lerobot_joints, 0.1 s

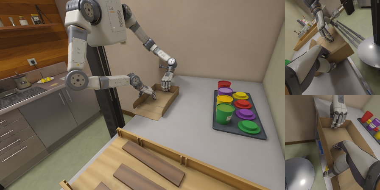R joints -1 34 -57 105 18 -41 25, 278 -44 25, -21 14 -97, 79 61 -9, 96, tips 16 -8 123, 21 105 124, 4 106 125, -12 107 121, -28 104 102. L joints 22 35 -56 77 91 -58 -91, 383 125 24, -3 -13 -99, 22 97 -13, 4, tips 17 -42 123, 22 -60 127, 4 -62 124, -13 -61 122, -27 -61 109. Torso joints 906. Base. Camera 609 -816 512, -37 80 -48, 93 36 -13
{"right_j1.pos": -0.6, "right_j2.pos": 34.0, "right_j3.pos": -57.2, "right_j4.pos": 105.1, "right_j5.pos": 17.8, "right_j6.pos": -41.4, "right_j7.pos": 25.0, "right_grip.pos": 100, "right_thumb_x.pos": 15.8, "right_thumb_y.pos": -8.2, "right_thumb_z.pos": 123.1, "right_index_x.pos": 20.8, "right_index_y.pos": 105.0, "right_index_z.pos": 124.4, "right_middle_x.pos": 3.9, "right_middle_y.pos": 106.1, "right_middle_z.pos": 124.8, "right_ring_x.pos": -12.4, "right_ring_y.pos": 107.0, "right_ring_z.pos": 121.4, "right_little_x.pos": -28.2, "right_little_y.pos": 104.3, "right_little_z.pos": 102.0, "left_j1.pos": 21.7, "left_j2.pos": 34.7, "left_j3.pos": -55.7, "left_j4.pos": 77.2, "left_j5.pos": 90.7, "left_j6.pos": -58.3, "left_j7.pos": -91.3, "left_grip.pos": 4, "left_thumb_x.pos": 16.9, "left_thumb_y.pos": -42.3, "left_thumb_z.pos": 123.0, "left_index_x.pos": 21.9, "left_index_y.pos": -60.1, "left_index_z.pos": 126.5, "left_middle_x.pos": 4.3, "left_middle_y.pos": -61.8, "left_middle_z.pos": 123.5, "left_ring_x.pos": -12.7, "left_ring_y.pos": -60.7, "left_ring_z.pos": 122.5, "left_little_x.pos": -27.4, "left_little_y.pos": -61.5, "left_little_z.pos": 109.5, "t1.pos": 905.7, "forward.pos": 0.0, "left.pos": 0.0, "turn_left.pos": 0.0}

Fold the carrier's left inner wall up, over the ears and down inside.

{"right_j1.pos": 1.0, "right_j2.pos": 33.4, "right_j3.pos": -58.2, "right_j4.pos": 102.7, "right_j5.pos": 20.5, "right_j6.pos": -44.3, "right_j7.pos": 24.5, "right_grip.pos": 87, "right_thumb_x.pos": 15.0, "right_thumb_y.pos": -7.4, "right_thumb_z.pos": 123.6, "right_index_x.pos": 20.7, "right_index_y.pos": 105.3, "right_index_z.pos": 124.4, "right_middle_x.pos": -1.1, "right_middle_y.pos": 98.2, "right_middle_z.pos": 128.8, "right_ring_x.pos": -12.3, "right_ring_y.pos": 106.6, "right_ring_z.pos": 121.4, "right_little_x.pos": -28.2, "right_little_y.pos": 104.4, "right_little_z.pos": 101.9, "left_j1.pos": 22.0, "left_j2.pos": 34.3, "left_j3.pos": -55.7, "left_j4.pos": 76.6, "left_j5.pos": 91.1, "left_j6.pos": -58.9, "left_j7.pos": -92.2, "left_grip.pos": 0, "left_thumb_x.pos": 19.7, "left_thumb_y.pos": -73.1, "left_thumb_z.pos": 106.2, "left_index_x.pos": 20.2, "left_index_y.pos": -40.8, "left_index_z.pos": 118.5, "left_middle_x.pos": 4.5, "left_middle_y.pos": -58.6, "left_middle_z.pos": 122.1, "left_ring_x.pos": -12.0, "left_ring_y.pos": -54.5, "left_ring_z.pos": 120.4, "left_little_x.pos": -27.5, "left_little_y.pos": -56.6, "left_little_z.pos": 108.4, "t1.pos": 904.8, "forward.pos": 0.0, "left.pos": -0.1, "turn_left.pos": 0.0}
